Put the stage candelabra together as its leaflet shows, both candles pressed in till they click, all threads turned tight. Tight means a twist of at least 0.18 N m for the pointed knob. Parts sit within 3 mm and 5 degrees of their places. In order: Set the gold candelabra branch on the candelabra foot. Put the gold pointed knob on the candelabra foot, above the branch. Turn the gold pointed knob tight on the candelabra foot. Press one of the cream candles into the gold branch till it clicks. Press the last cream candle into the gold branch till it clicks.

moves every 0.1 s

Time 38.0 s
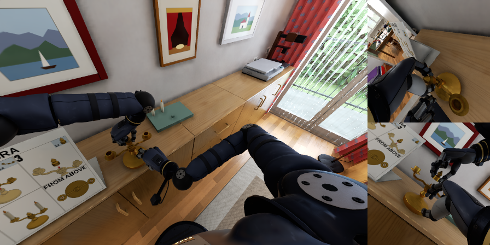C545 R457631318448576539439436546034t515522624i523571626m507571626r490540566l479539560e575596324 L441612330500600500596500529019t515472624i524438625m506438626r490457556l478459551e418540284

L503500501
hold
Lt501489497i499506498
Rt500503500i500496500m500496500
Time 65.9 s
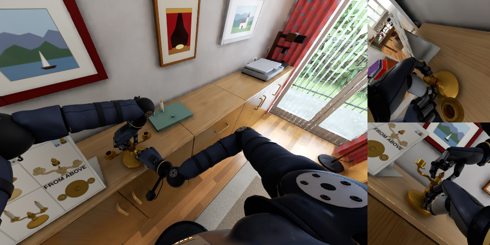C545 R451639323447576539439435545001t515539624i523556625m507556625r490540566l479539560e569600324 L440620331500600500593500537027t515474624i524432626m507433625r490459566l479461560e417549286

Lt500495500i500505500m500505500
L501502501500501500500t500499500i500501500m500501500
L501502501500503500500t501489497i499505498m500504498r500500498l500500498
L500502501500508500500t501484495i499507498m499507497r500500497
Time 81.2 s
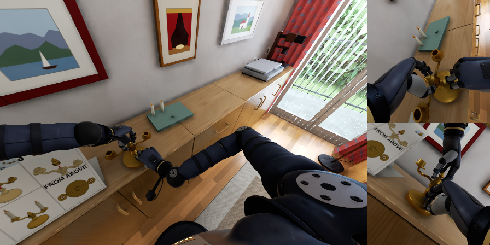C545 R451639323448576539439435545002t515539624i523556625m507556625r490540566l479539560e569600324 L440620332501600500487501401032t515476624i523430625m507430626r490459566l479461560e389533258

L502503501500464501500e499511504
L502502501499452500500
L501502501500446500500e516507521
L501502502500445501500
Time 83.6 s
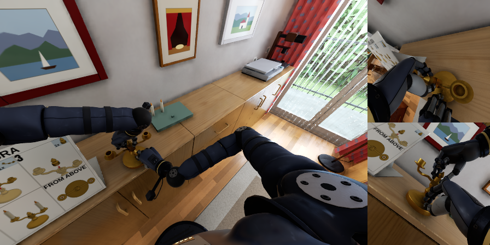C545 R451639323447576539439435545002t515539623i523556625m507556625r490540566l479539560e568600324 L440620331500600501598500480019t516471624i523437625m506438625r490460563l479461557e412542282

L500501501500539500500t500482494i499508497m500509496r500500497l501500497e465490474
Rt499482504 L500501501500538500500t500479493i499509497m500509496r500500497
L500501502500537500500t500477492i499510497m500510495r500500497l500500498
L500501502500535500500t500475491i498511497m500512495r500500497l500500498e464496468
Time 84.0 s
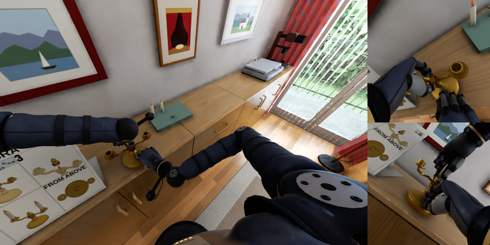C545 R451639323447576539439435545001t515539624i523556625m507556625r490540566l479539560e569600324 L440620331500600500572500431018t516471624i524438624m506438624r490460560l479461554e403538275

L500501501500533500500t500474490l500500498
Rt500481503 L500501502500533500500t499475491i498510497m500511495r500499498l500499498
L499501502500533500500t499478492e467500465
L499501502500533500500t499479493i499509497m500510496r499499498l500499499
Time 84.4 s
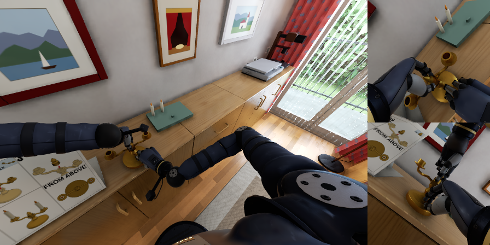C545 R451639323447576539439435545001t515539624i523556625m507556625r490540566l479539560e569600324 L440620331500600500530500405018t516471624i524438625m506438625r491459557l479460552e394536266

L499501502500533500500t498480493i499508497m500509496r499499499l500499499
L499501502500533500500t498481494
L500502501499533500500t498482494i498507497r500498499l500499499e479503472
L500502501499533499500
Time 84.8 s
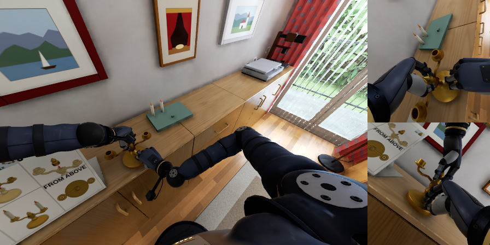C545 R451639323447576539439435545001t515540624i523556625m507556625r490540566l479539560e569599324 L440620331499600500481499402018t516470624i524437624m506437625r490457556l478458551e388535258

Rt499480503 L502503500499530499500m500509496
L502503500500526499500t497481494i499509498m500510496e492499488
L502502501500524499500t498480493i499510497m500511495e487514487
L502501502500524500500t497482494i499509497m500509496e481533484
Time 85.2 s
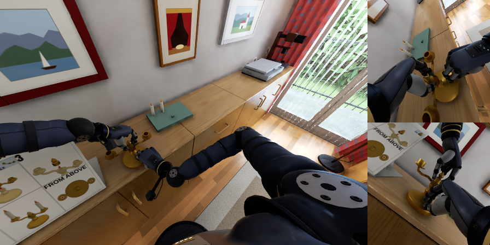C545 R451639323447576539439435545002t515539624i523556625m507556625r490540566l479539560e569600324 L440620331500600500444500417018t517470624i524437625m506438625r490457556l478458551e387534256

L502501502500525500500t497480493i498509497m500510496
L501501501500528499500t496480493m500509496
L501501501500531499500
Rt500481503 L501500501500524499500
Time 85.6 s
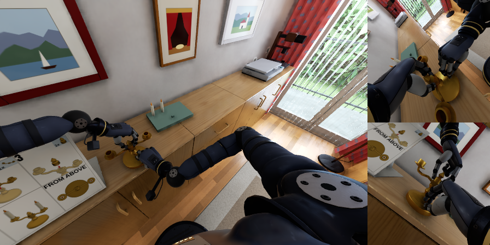C545 R451639323447576539439435545002t515539624i523556625m507556625r490540566l479539560e569600324 L440620331500600501416501446018t518470624i524436625m506439625r490457556l478458551e384547255

L502500501499512499500t493481493
hold
hold
Lt491482493
hold
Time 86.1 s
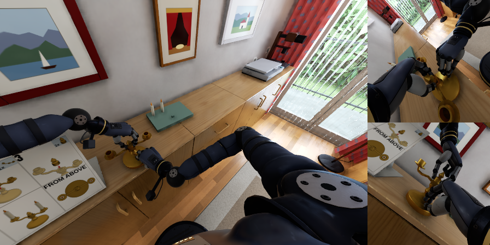C545 R451639323448576539439435545002t515539624i523556625m507556625r490540566l479539560e569599324 L440620331501600500413501450018t518470624i524436625m505439625r490457556l478458551e384550256

L503500500
L503499500
hold
Lt491481493
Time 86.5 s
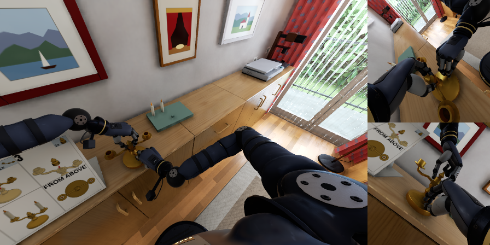C545 R451639323448576539439435545002t515539624i523556625m507556625r490540566l479539560e569599324 L440620331501600500413501450018t517470624i524436625m505439625r490457556l478458551e384550256

Rt500481504
Lt494483494m500508497
L502499500500499501500t496492498i499505499m500504499
L502499500500497501500t501500500i500499500m501500500
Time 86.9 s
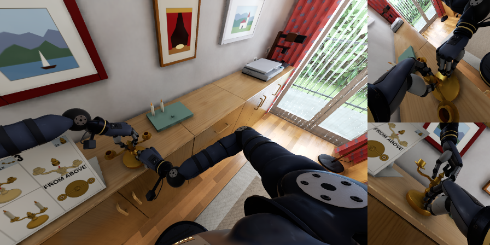C545 R451639323448576539439435545002t515539624i523556625m507556625r490540566l479539560e569599324 L440620331500600501414501449019t516471624i524436625m505438625r490457556l478458551e384550256

L502500501500489501500t501501500i500498500m500498500
Rt500481503 L502501501499479500500t501502500i500497500m500497500e495486489
L503501500499472500500t500503500i500496500m500496500
L504502499499471501500
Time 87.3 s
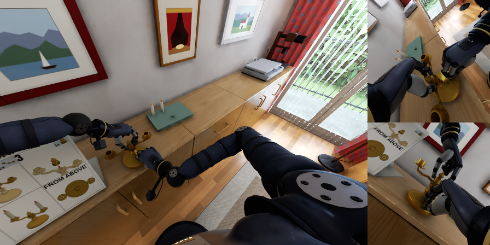C545 R451639323448576539439435545001t515539624i523556625m507556625r490540566l479539560e569599324 L440619331500600500434500425026t517474624i524432625m505434625r490457556l478458551e385540255

L504503498499473500500i500499500e498491493
L504503499499474500500t499502500m500497500r500502503l500501503e492508491
L502503499500473500500i500499500m500497500r500503504e487520488
L500503500500468500500t499501500r500502506e486531489
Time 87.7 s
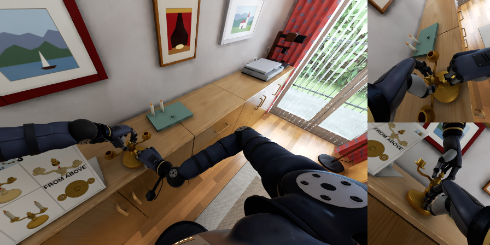C545 R451639323447576539439435545001t515539624i523556625m507556625r490540566l479539560e569600324 L440619331500600500469500405030t516476624i524431625m506431625r490459559l478459553e385538255

L500503500500460500500t499501500m501498500l501502503e490532494
L501502501500455500500r500501503l501501503
L502502501500454501500r500500502
L503502502499453501500t499500500r500500502l500500502
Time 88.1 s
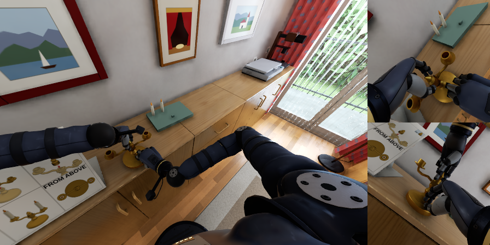C545 R451639323448576539439435545002t515539624i523556625m507556625r490540566l479539560e569599324 L439619331501600501534501406032t516477624i524430625m506430625r490460563l479460556e388547261

L502503501499453500500r500500502e517505521
L502503501499453500500r500500502l500500502
L501502501499453500500e519504519
L501502501499467501500r500500501
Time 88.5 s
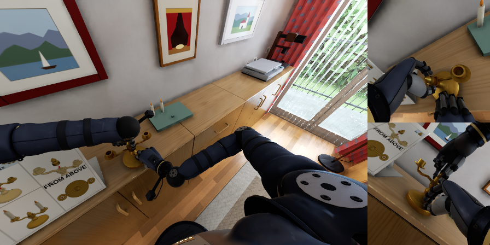C545 R451639323448576539439435545002t515539624i523556625m507556625r490540566l479539560e569600324 L440619331501600502585500447032t515477624i524430625m507430625r490460566l478460559e400549274

L501502501499485501500l500500501
hold
L501502501499500500500
Rt499481503 Lt500499500i500501500m500502500
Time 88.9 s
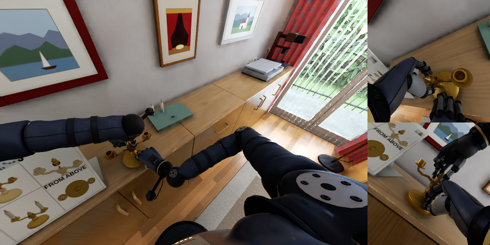C545 R451639323448576539439435545001t515539624i523556625m507556625r490540566l479539560e569600324 L440620331500600501588500453032t515477624i524430625m507430625r490460566l478460559e403550277

Lt500496500i500504500m500505500
Lt500496500m500505500
L501501501500501500500t500496500i500504500m500505500
L501501501500502500500t500501500i500504500m500505500
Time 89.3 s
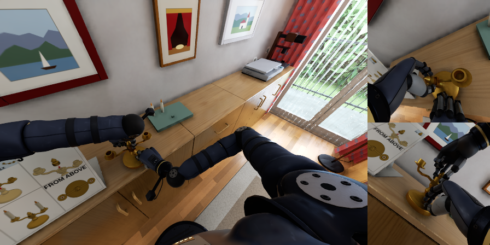C545 R451639323447576539439435545001t515539624i523556625m507556625r490540566l479539560e569600324 L440620331500600501588500452023t515473624i524435625m507436625r490460566l478460559e403550277

L500502501500506500500i500504500
L501502501499511500500t500497499i499500500m500501499
L501502501499521500500t501485496i499504498m499506497r500499498l501500499e475495477
L501502501500532500500t501481495i499506497m499507496r500500497l501500497
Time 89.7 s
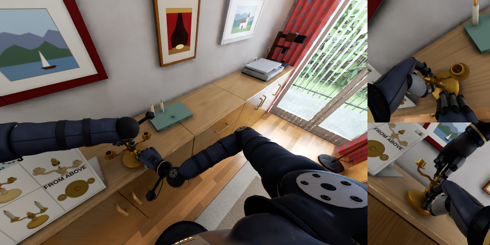C545 R451639323447576539439435545001t515539624i523556625m507556625r490540566l479539560e569599324 L440620331500600500574500433020t516472624i523437625m506438625r490460565l479460559e400548274

L501501501500536500500t501484496i499507498r500500497
L501501501500535500500t499481495i499509498m500508497r500500497l501500497e466497463
Rt500481504 L501501502500534500500t497479493i498511497m501509496r500500497
L502501502500534499500t495476491i498513496m501510496r500500497l500500498
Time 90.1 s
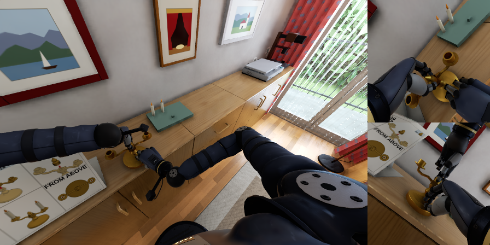C545 R451639323448576539439435545002t514539624i523556625m507556625r490540566l479539560e569600324 L439620331499600500531500405016t523469624i523436625m505440624r490460561l479460555e391546265

L503501502500534499500t492476491i498514495r500500497l500500498e474499464
L504501502500535499500t490477491l500500498
L505501502499535499500t487479492i499513496m501507497r500499497l500499498
Rt501481503 L506502501499535499500t484481493i499512496m501505498l500499498
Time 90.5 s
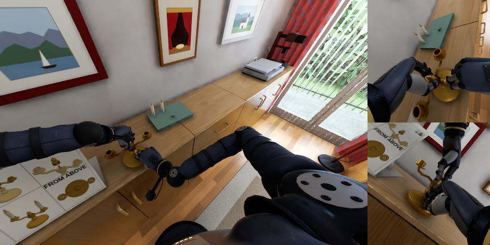C545 R451639323448576539439435545002t514539624i523556625m507556625r490540566l479539560e569599324 L439619331499600500482500402014t527469623i524436625m505443624r490459558l479460553e385543256

L507502499499534499500t482483493m501503498
L508502499499532499500t482484494i499510497m501501499r499499499l500499499
L509501499500530499500t487485494i499510497m501500499
Rt501482503 L508501499500529499500t499491497i498512496r499498499l500499499e490525490
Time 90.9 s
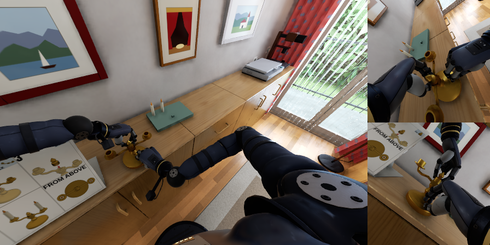C545 R451639323448576539439435546002t515539624i523556625m507556625r490540566l479539560e569599324 L439619332499600501441500419010t505464621i524436625m506443623r490458556l478459551e384541253

L506500498499528499500t505491499i498514496m500502500
L505501497499518499500t512489498i499509498m500504499
L505501496499507499500m500504499
Lt510489498
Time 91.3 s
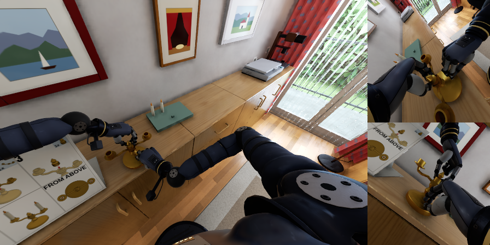C545 R451639323448576539439435546002t516539624i523556625m507556625r490540566l479539560e569600323 L439620332500600502425501434009t507465622i524436625m506444623r490457556l478458551e383548253

Lt509491499i499508498m500502500
Rt499476503i500505500m500505500 Lt509493499m500501500
Rt499466501i500514500m500514500 Lt508501500i499501499m500494501r500501502l500501501
Rt498463501 L506502496t507515502i500488501m500486502r500501503l501501503
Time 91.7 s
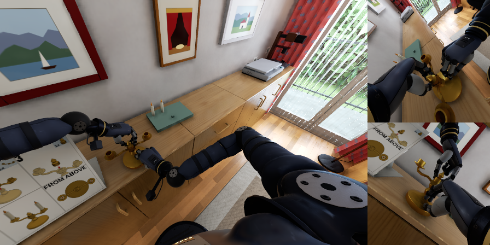C545 R451639323447576539440435545014t515536623i523564625m507565625r490540566l479539560e569600324 L439619332500600502425501434014t508467623i524435626m506441624r490458557l478459551e383548253

Rt498462501 Lt505525502i501480500m500474502r500502508l501502507
Rt498464501 Lt505524501i500481500m500477501r500501505l500501504
Rt498466500 Lt502514499m500485499
Rt500494500 Lt502505499r500500502l500500502
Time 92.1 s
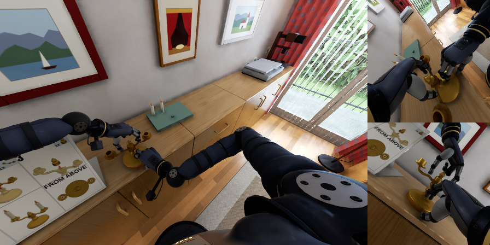C545 R451640323448576538439435546043t514511625i523570625m507570625r490540566l479539560e569600324 L440620331500600501425501434062t515492624i524415626m506416625r490459563l478460556e383548254

Rt500498500
Rt500501501 Lr500500502
Rt500502501 Lr500500502l501500501
Rt500503501
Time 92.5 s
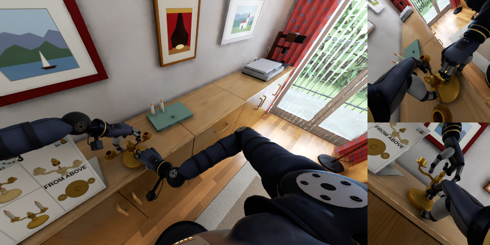C545 R451641323448577538439436546037t515517625i523570625m507570625r490540566l479539560e569600324 L440620331501600500425501434063t515492624i524415626m506415625r490459565l479460559e383548254

Rt500502500
Rt500502500 Ll500501501
Rt500502500
hold
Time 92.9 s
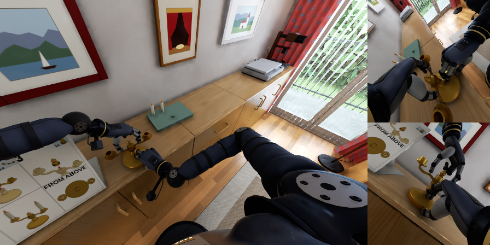C545 R451642323448577538439436546033t515522625i523570625m507570625r490540566l479539560e569600323 L440620331501600500425501434063t515492624i524415626m506415625r490460566l478461560e383548253

Rt500501499
R502501500t500501499
R505495498t500502499
R510488494500500500500t500502500 L503500499
R514480492499500499500 L503493499
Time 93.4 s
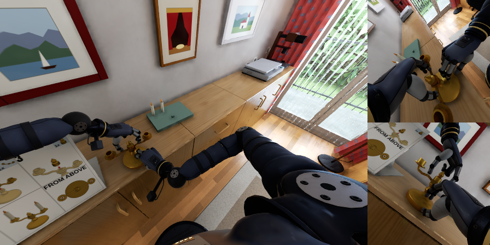C545 R453639322448577538439436546031t515523624i523570625m507570625r490540566l479539560e571599323 L440620331501600500425501434063t515492624i524415626m506415625r490460566l478461560e383548253

R515473491498500498500 L503483498
R512462492495502494500e479477517 L503470498
R510453495491503489500e469465523 L502462498500499500500
R510449497489503486500e467458524 L494461495501494500500
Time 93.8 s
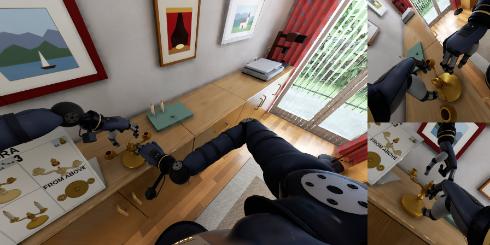C545 R457623319456584533435445552030t515524624i523570625m507570625r490540566l479539560e571590328 L440608331501600501425501434063t515492624i524414626m506415625r490460566l478461560e382543251

R514451501488503485500e470454521 L486465490501489500500
R524459509489503486500e486453517 L481469486502485500500
R535468518490502488500e506457510 L479474484502483499500
R543481527492502491500e521468502 L479477484502482499500
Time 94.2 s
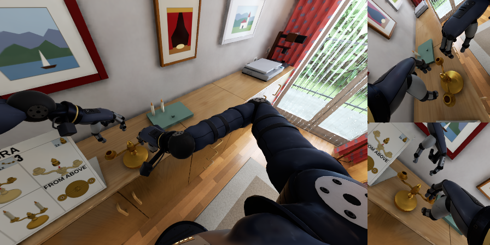C545 R468605322475595520428468562030t515524624i523570625m507570625r490540566l479539560e577571334 L431594326502600504440504420063t515492624i524414626m506415625r490460566l478461560e379536239

R547491532493502493500e527477496 L480478484501482499500
R548497534494502494500e528481493 L479478485501482499500
R547498534495501494500 L478478485502482500500
R546498533495501494500 L477478484502482500500
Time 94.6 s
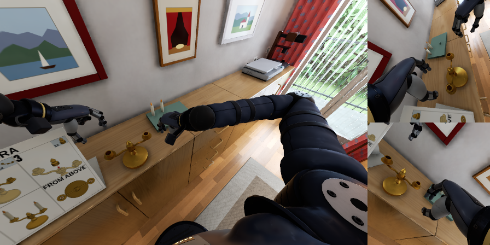C545 R486602335485598512427481566030t515524624i523570625m507570625r490540566l479539560e599562325 L420584320502600508464508407063t515492624i524414626m506415625r490459566l478461560e375534224

R546498533495501495500 L477477484502482499500e494505463
R546498533495502495500 L478477484502482499500
R547499534495502494500 L480478485501482499500
R546499533495501494500 L484482488501485500500
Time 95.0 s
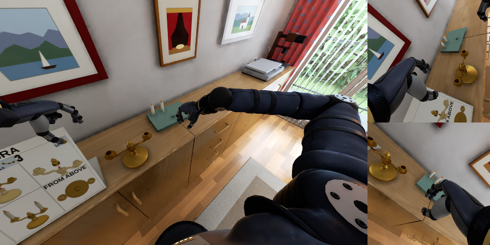C545 R506600349493600505428491569030t515524624i523570625m507570625r490540566l479539560e614558315 L409574313501599512491512401063t515492624i524414626m506415625r490459566l478461560e374534213

R543499531496501494500 L488487492501490500500
R534500524497501496500 L495494496500495500500
R523500515498500497500
R512501507 L503500500
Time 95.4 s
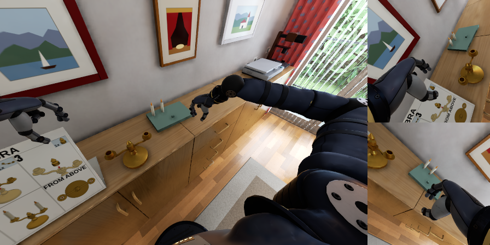C545 R520599359499600501428499570030t515524624i523570625m507570625r490540566l479539560e619557309 L405571311500599513500513401063t515492624i524414626m506415625r490459566l478461560e374534209

R506501503
hold
R503501499499500500500
R502502499
